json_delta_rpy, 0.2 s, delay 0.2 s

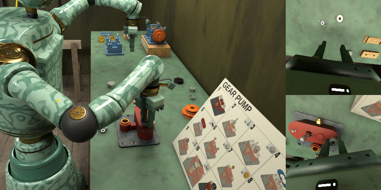R 514 -227 82, 0 0 -100, 57 -82 0, 26. L 466 332 162, -1 0 -100, 4 -100 0, 46. Base. Camera 438 -941 607, 7 86 -50, 100 -5 4

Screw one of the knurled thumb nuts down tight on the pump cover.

{"right": {"position": {"x": 0.0, "y": 0.4, "z": 0.2}, "grip": 0.37}}
